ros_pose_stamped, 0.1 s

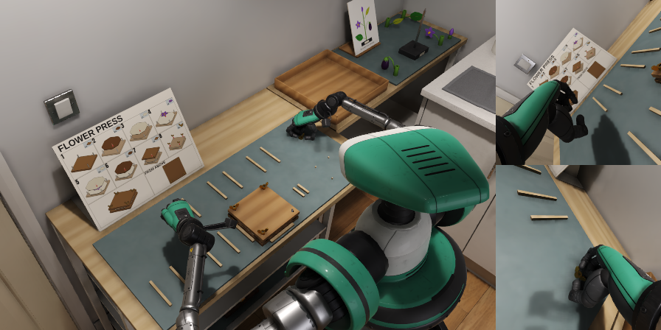R 609 -366 5, 1 0 -100, 85 53 1, 14, tips 17 26 106, 17 67 107, 6 43 74, -10 40 66, -22 39 60. L 529 250 118, 41 0 -91, -86 32 -39, 14, tips 17 -27 107, 17 -68 108, 6 -43 74, -10 -40 66, -21 -39 60. Base. Camera -199 653 1173, 51 -48 -71, -68 -73 0
right_pose: {position: {x: 0.6093, y: -0.3656, z: 0.0046}, orientation: {x: 0.483, y: 0.876, z: 0.003, w: 0.006}}
right_gripper: {position: 0.0140}
right_thumb: {thumb_x: 0.0173, thumb_y: 0.0263, thumb_z: 0.1061}
right_index: {index_x: 0.0175, index_y: 0.0671, index_z: 0.1074}
right_middle: {middle_x: 0.0064, middle_y: 0.0433, middle_z: 0.0742}
right_ring: {ring_x: -0.0101, ring_y: 0.0399, ring_z: 0.0658}
right_little: {little_x: -0.0217, little_y: 0.0391, little_z: 0.0598}
left_pose: {position: {x: 0.5292, y: 0.2497, z: 0.1184}, orientation: {x: -0.569, y: 0.794, z: -0.125, w: 0.171}}
left_gripper: {position: 0.0141}
left_thumb: {thumb_x: 0.0169, thumb_y: -0.0265, thumb_z: 0.1065}
left_index: {index_x: 0.0171, index_y: -0.0680, index_z: 0.1077}
left_middle: {middle_x: 0.0065, middle_y: -0.0433, middle_z: 0.0737}
left_ring: {ring_x: -0.0096, ring_y: -0.0402, ring_z: 0.0656}
left_little: {little_x: -0.0214, little_y: -0.0390, little_z: 0.0596}
base: {forward: 0.0000, left: 0.0000, turn_left: 0.000}

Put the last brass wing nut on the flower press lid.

right_pose: {position: {x: 0.6086, y: -0.3651, z: 0.0050}, orientation: {x: 0.483, y: 0.876, z: 0.003, w: 0.005}}
right_gripper: {position: 0.0080}
right_thumb: {thumb_x: 0.0173, thumb_y: 0.0313, thumb_z: 0.1061}
right_index: {index_x: 0.0175, index_y: 0.0631, index_z: 0.1074}
right_middle: {middle_x: 0.0065, middle_y: 0.0434, middle_z: 0.0743}
right_ring: {ring_x: -0.0101, ring_y: 0.0400, ring_z: 0.0659}
right_little: {little_x: -0.0211, little_y: 0.0391, little_z: 0.0591}
left_pose: {position: {x: 0.5295, y: 0.2496, z: 0.1184}, orientation: {x: -0.569, y: 0.795, z: -0.125, w: 0.171}}
left_gripper: {position: 0.0139}
left_thumb: {thumb_x: 0.0174, thumb_y: -0.0260, thumb_z: 0.1066}
left_index: {index_x: 0.0170, index_y: -0.0671, index_z: 0.1077}
left_middle: {middle_x: 0.0065, middle_y: -0.0433, middle_z: 0.0739}
left_ring: {ring_x: -0.0096, ring_y: -0.0402, ring_z: 0.0655}
left_little: {little_x: -0.0210, little_y: -0.0390, little_z: 0.0594}
